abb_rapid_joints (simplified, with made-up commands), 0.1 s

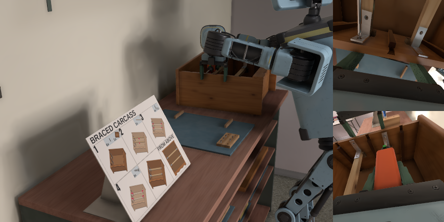R joints 93 26 -69 40 -44 88 -91, 617 -155 178, -15 90 -41, 98 17 1, 42. L joints 120 10 -101 77 -77 84 -14, 522 19 175, -1 1 -100, -98 -19 1, 110. Torso joints 466. Base. Camera -386 1723 750, 54 -76 -36, -82 -57 -2
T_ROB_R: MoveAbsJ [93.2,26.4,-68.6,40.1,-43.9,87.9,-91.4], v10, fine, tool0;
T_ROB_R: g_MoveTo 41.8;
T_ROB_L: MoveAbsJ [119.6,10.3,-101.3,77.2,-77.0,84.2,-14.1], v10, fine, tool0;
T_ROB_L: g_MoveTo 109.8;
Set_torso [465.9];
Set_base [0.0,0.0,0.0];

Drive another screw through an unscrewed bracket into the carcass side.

T_ROB_R: MoveAbsJ [93.0,25.6,-68.8,41.6,-43.8,86.8,-90.4], v100, fine, tool0;
T_ROB_R: g_MoveTo 31.9;
T_ROB_L: MoveAbsJ [119.5,9.4,-101.1,76.4,-77.0,83.5,-14.0], v60, fine, tool0;
Set_base [0.0,0.1,0.0];
